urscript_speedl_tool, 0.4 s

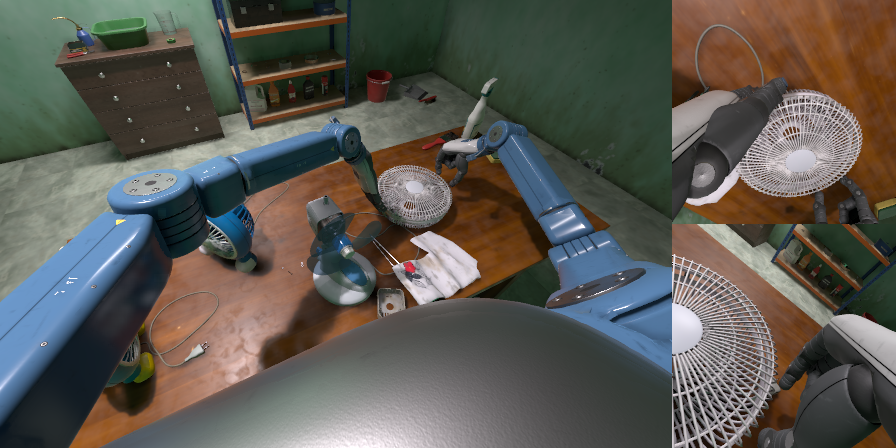R 427 711 830, -1 100 2, -46 -2 89, 33, tips 21 28 177, 22 104 178, 9 62 103, -14 57 92, -30 56 83. L 188 581 724, 87 23 44, 20 -97 10, 40, tips 79 -148 106, 38 -204 138, 6 -214 149, -25 -206 138, -56 -174 121. Camera 806, 0 77 64, 100 0 0

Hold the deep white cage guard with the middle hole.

speedl(in_tool([0.016, 0.002, -0.109, 0.00, 0.00, 0.00]), a=5) # right
rq_move(193) # right
set_thumb([0.000, 0.000, 0.000]) # right
set_index([0.000, 0.004, 0.000]) # right
set_middle([-0.002, 0.000, 0.009]) # right
set_ring([0.000, 0.000, 0.005]) # right
set_little([0.000, -0.003, 0.006]) # right
speedl(in_tool([0.000, -0.060, -0.006, -0.13, 0.01, 0.02]), a=5) # left
rq_move(177) # left
set_thumb([0.000, 0.000, 0.000]) # left
set_index([0.000, 0.000, 0.000]) # left
set_middle([0.000, 0.000, 0.000]) # left
set_ring([0.000, 0.000, 0.000]) # left
set_little([0.000, 0.000, 0.000]) # left
